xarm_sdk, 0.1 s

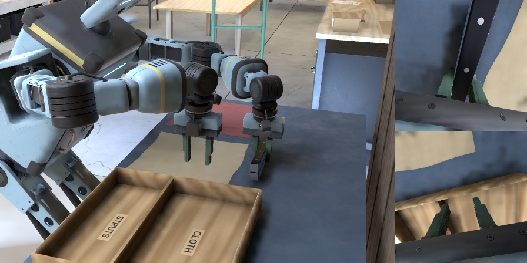R 518 -229 918, 0 0 -100, 100 0 0, 44. L 641 -3 835, 0 0 -100, -100 -1 0, 25. Base. Camera 863 -1328 1497, -27 87 -40, 95 30 1
right.set_servo_cartesian([518.0, -229.0, 918.3, 179.9, -0.1, 89.8])
right.set_gripper_position(340)
left.set_servo_cartesian([641.2, -2.9, 835.5, -179.9, 0.1, -89.6])
left.set_gripper_position(190)
base.move(0.0, 0.0, 0.0)

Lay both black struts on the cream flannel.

right.set_servo_cartesian([524.5, -237.1, 914.3, 179.8, 0.0, 89.8])
left.set_servo_cartesian([642.4, -3.5, 821.5, -179.4, 0.3, -89.6])
left.set_gripper_position(175)
base.move(0.1, 0.0, 0.0)
